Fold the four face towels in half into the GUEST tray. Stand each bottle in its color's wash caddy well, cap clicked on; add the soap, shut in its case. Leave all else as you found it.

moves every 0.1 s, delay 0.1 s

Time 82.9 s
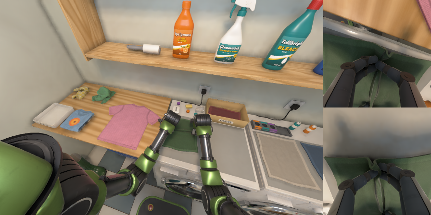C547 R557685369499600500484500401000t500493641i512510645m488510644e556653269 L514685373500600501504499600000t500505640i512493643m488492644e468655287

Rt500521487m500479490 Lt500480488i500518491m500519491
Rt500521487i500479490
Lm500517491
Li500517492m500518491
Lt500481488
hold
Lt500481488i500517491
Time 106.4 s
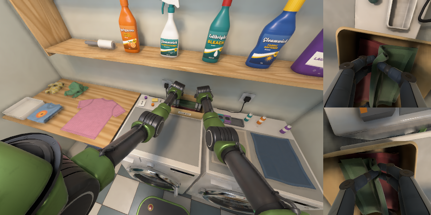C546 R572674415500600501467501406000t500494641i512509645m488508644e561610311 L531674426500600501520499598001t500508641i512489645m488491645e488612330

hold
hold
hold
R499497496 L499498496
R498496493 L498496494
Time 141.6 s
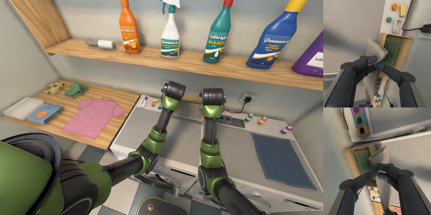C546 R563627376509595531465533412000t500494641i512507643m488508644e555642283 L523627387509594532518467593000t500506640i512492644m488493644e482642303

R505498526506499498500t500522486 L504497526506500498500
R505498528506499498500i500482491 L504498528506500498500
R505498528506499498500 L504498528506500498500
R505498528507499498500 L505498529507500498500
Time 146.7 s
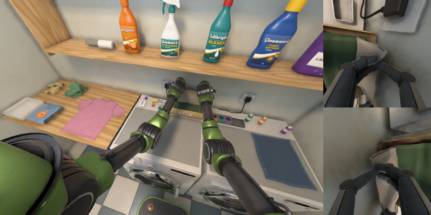C547 R576648430515583553470555422000t500494641i512506643m488508644e559622301 L537648442515583553516445582000t500506640i512492644m488493644e485623321

R498511492494500501500 L498511492494500502500
R498511491493500502500 L497511491493500502500
R498510490492500503500 L497510490492500502500
R498510489491500503500 L497510490491500502500
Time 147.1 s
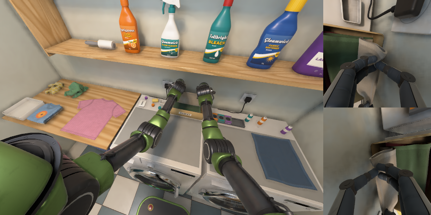C547 R576653428513588547470548418000t500494641i512506644m488508644e559622301 L536653439513588546517452586000t500506640i512492644m488493644e485622322

R497510488491500503500 L497511488490500503500
R497511487490500502500 L496511487490500503500
R496510487490500502500 L496510486490500503500
R496510486490500503500 L495510486491500503500
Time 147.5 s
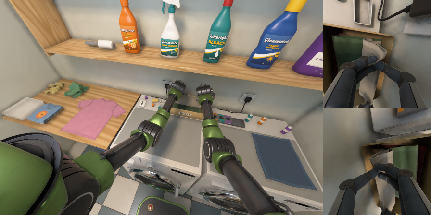C547 R575657424510593536468538413000t500494641i512506644m488508644e559621302 L535657435510593536519463591000t500506640i512492644m488493644e485621323

R496509486491500503500 L495510486491500503500
R496510485491500503500 L496510486491500503500
R496509486491500502500 L496509486491500502500
R496509486491500503500 L496508486491500502500
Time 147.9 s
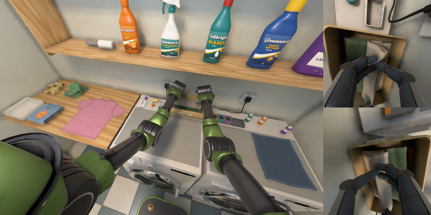C547 R573661419507596526467527409000t500494641i512507644m488508644e559620302 L534661431507596526520473594000t500506640i512492644m488493644e485621323

R496509486491500502500 L496509486491500502500
R497509485491500502500 L496509486491500503500
R496509485491500502500 L496509485491500503500
R496508485492500503500 L495508485491500502500
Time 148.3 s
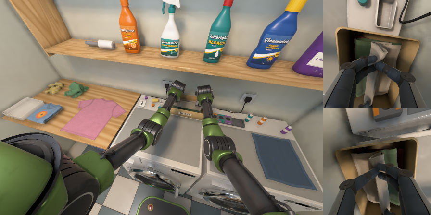C547 R572665415505599515467516407000t500494641i512507644m488508644e559619303 L532664426504599515520484597000t500505640i512492644m488493644e485620324

R496508486492500503500 L496507485492500502500
R497507486492500502500 L496507486493500502500
R497506487493500502500 L496506488494500502500
R497504489494500501500 L496506489494500502500
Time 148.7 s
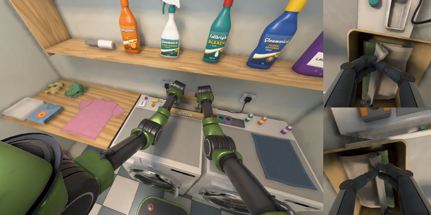C547 R571668410502600506466506406000t500495641i512507644m488508644e559618303 L531667421502600506521494598000t500505640i512492645m488493644e486619324

R498503491496500501500 L497504492495500501500
R498502493497500501500 L498502493496500501500
hold
L499499497
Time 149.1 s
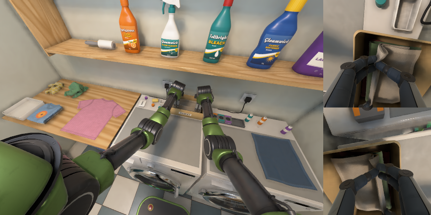C547 R570669407500600501466501406000t500495641i512507644m488508644e559618304 L530669419500600500521500598000t500505640i512492645m488493644e486619324

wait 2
R499498497 L499498497
R499496495 L498496495
R499495494 L498495494
R499494494 L498495494
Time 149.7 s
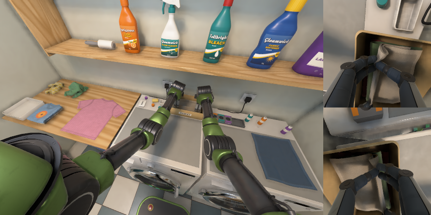C547 R570669407500600500466500406000t500495641i512507644m488508644e559619303 L530669418500600500521500598000t500505640i512492645m488493644e485619324

R499495494 L499495495
R499496495 L499496496t500479488
R499497497t500514492i500489494m500488494 L499496497t500487494i500513494m500512494
R500497498t500497501i500503500m500501500 L499496498t500503501i500499499m500498499
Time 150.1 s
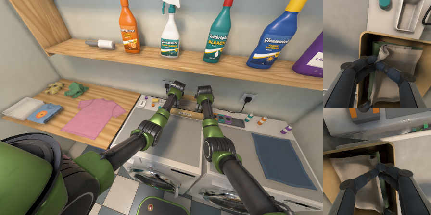C547 R569667405500600500466500406000t500495641i512507644m488508644e559620302 L530667416500600500521500598000t500505640i512492645m488493644e485621323

R500496499t500485504i500513502m500511502 L499496499t500515505i500489502m500488502
R500496499t500482505i500515503m500513503 L499496500t500518505i500487502m500486502
R500495500t500483504i500514503m500513503 L500495500t500518505i500488502m500487502
R500495500t500493501i500506501m500506501 L500495500t500507502i500494501m500494501
